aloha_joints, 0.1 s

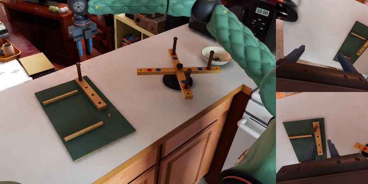R joints 113 15 -103 71 -67 91 55, 899 40 1107, -1 0 -100, -2 -100 0, 36. L joints 132 52 -117 76 112 -103 20, 826 524 1243, 0 0 -100, 0 -100 0, 110. Torso joints 556. Camera 44 547 1655, 56 -55 -62, -69 -73 2
[2.307, 0.913, -2.046, 1.320, 1.949, -1.798, 0.345, 1.00, 1.968, 0.258, -1.802, 1.236, -1.169, 1.583, 0.960, 0.33, 0.556]

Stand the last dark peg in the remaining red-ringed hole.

[2.308, 0.913, -2.045, 1.321, 1.949, -1.799, 0.347, 1.00, 1.934, 0.196, -1.810, 1.135, -1.190, 1.571, 0.929, 0.33, 0.556]
